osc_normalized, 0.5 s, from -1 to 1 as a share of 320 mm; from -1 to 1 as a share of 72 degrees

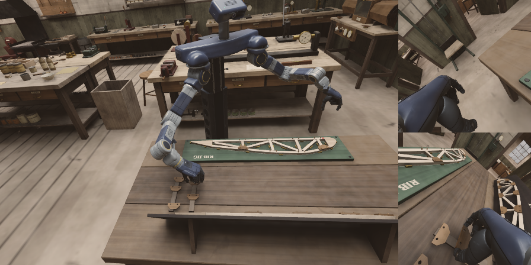R 456 -489 57, 0 0 -100, 56 83 0, 33, tips 15 14 124, 15 80 125, 6 44 70, -9 40 62, -21 39 56. L 481 443 109, 0 -1 -100, -64 -77 0, 43, tips 15 -7 125, 15 -86 126, 6 -44 74, -10 -40 66, -21 -39 59. Base. Camera 1088 -735 807, -74 35 -58, 49 86 -10

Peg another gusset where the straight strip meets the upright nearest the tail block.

[-0.111, 0.353, 0.058, 0.000, 0.000, 0.000, 0.62, 0.000, 0.000, 0.000, 0.000, 0.000, 0.000, 0.000, 0.000, -0.013, -0.003, 0.000, -0.009, -0.002, 0.001, -0.007, -0.001, 0.003, -0.001, 0.000, 0.000, 0.000, 0.12, 0.000, 0.000, 0.000, 0.000, 0.000, 0.000, 0.000, 0.000, 0.000, 0.000, 0.000, 0.000, 0.000, 0.000, 0.000, 0.000, 0.000, 0.000]
